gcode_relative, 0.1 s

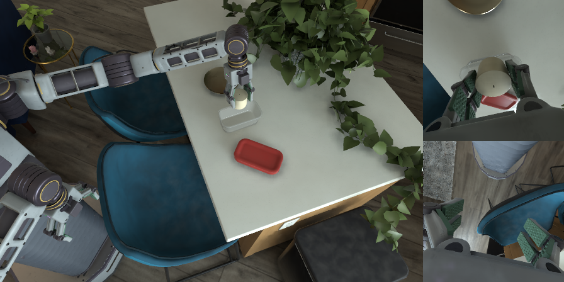R 427 53 1067, 0 0 -100, 0 100 0, 112. L 682 646 1029, 18 -12 -98, 65 76 3, 58. Camera 847 -9 1876, -19 46 -87, 92 40 1

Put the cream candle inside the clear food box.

T1 G91 G1 X0.0 Y-0.1 Z0.0
T2 G91 G1 X6.0 Y-6.5 Z0.1 A0.2 B-0.1 C-1.5 S45.9
